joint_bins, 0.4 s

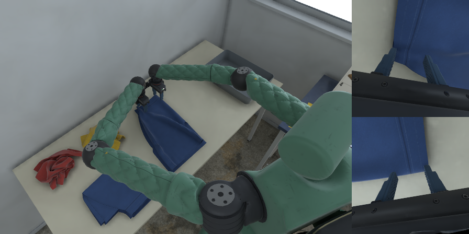R joints 80 -4 -102 45 91 -75 -64, 950 185 50, 0 0 -100, 91 41 0, 55. L joints 70 42 -82 80 76 -81 -28, 895 308 47, 0 0 -100, -91 -41 0, 56. Torso joints 723. Base. Camera -51 439 1219, 55 -21 -81, -36 -93 -1

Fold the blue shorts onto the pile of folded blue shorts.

121 124 128 119 125 132 124 127 123 129 125 125 126 135 125 130 128 128 128 128
